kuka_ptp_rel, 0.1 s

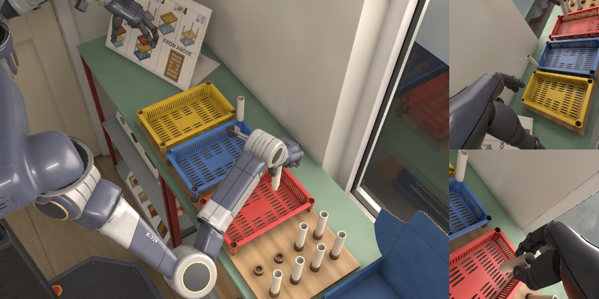R joints 50 52 -63 85 48 -71 0, 579 -244 198, -1 0 -100, 95 32 -1, 13, tips 16 31 124, 24 59 125, 5 59 126, -10 42 57, -22 41 52. L joints 75 77 -70 103 93 -77 -19, 458 280 328, 0 0 -100, -73 68 0, 96, tips 15 12 123, 24 -105 124, 6 -106 125, -10 -40 66, -21 -39 60. Torso joints 673. Base. Camera 37 -785 1215, 36 52 -78, 82 -57 0

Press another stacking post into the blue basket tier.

R: PTP_REL {A1 -4.13, A2 1.63, A3 0.08, A4 -2.79, A5 -0.53, A6 1.01, A7 1.64}
R: GRIP(0.0)
R: SET_ring({ring_x 0.4, ring_y 1.7, ring_z -0.3})
R: SET_little({little_x -0.6, little_y 1.6, little_z -1.6})
L: PTP_REL {A1 -0.02, A2 0.12, A3 0.12, A4 0.00, A5 0.11, A6 -0.08, A7 0.06}
SET_torso({t1 -0.9})
